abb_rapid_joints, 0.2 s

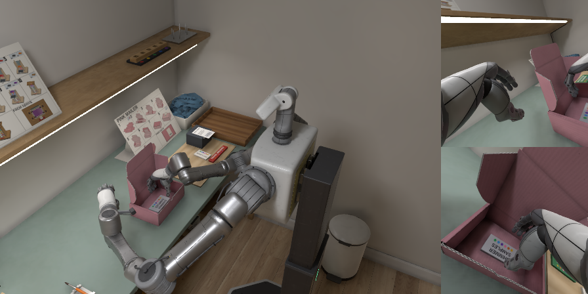R joints 35 13 -52 103 3 -91 61, 609 9 912, 1 1 -100, 100 4 1, 68, tips 12 9 134, 25 93 136, 7 93 135, -11 94 132. L joints 27 57 -43 89 -31 15 105, 684 227 1013, 34 -58 -74, -69 38 -61, 56, tips 13 -15 134, 24 -87 136, 7 -87 135, -12 -88 131. Torso joints 812. Base. Camera -267 1144 2171, 36 -73 -58, -89 -46 2
T_ROB_R: MoveAbsJ [34.9,13.4,-52.3,102.5,3.3,-90.7,61.2], vmax, fine, tool0;
T_ROB_R: g_MoveTo 67.9;
T_ROB_R: Set_thumb [11.7,8.7,133.9];
T_ROB_R: Set_index [25.2,93.0,135.7];
T_ROB_R: Set_middle [6.9,92.7,135.4];
T_ROB_R: Set_ring [-11.1,93.7,131.6];
T_ROB_L: MoveAbsJ [27.2,57.0,-43.3,89.1,-30.7,15.4,104.9], vmax, fine, tool0;
T_ROB_L: g_MoveTo 55.8;
T_ROB_L: Set_thumb [12.7,-14.8,133.9];
T_ROB_L: Set_index [24.5,-86.7,135.5];
T_ROB_L: Set_middle [7.0,-86.8,135.5];
T_ROB_L: Set_ring [-11.5,-87.9,131.4];
Set_torso [811.9];
Set_base [0.0,0.0,0.0];

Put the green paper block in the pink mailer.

T_ROB_R: MoveAbsJ [33.4,17.2,-50.0,110.7,5.2,-95.3,59.4], vmax, fine, tool0;
T_ROB_R: g_MoveTo 68.5;
T_ROB_R: Set_thumb [11.4,8.9,133.9];
T_ROB_R: Set_index [25.1,92.3,135.7];
T_ROB_R: Set_middle [6.9,92.5,135.4];
T_ROB_R: Set_ring [-11.1,93.4,131.5];
T_ROB_L: MoveAbsJ [27.3,57.1,-43.4,89.3,-30.7,15.3,105.1], vmax, fine, tool0;
T_ROB_L: g_MoveTo 56.1;
T_ROB_L: Set_thumb [12.5,-14.1,133.6];
T_ROB_L: Set_index [24.6,-86.6,135.6];
T_ROB_L: Set_middle [7.0,-86.9,135.5];
T_ROB_L: Set_ring [-11.5,-87.8,131.4];
Set_base [0.0,-0.1,0.0];
